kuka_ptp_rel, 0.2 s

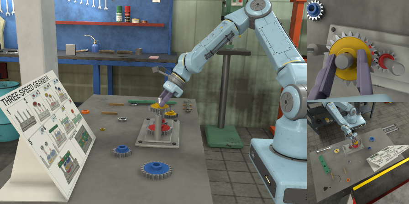R joints 77 45 65 123 117 -12 16, 530 -167 143, 60 22 -77, 33 -94 -1, 33. Torso joints 513. Base. Camera 486 965 448, 6 -96 -26, -100 -7 2

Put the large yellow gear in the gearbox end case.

PTP_REL {A1 -6.64, A2 -2.48, A3 -11.05, A4 0.84, A5 -6.65, A6 9.71, A7 2.05}
GRIP(23.3)
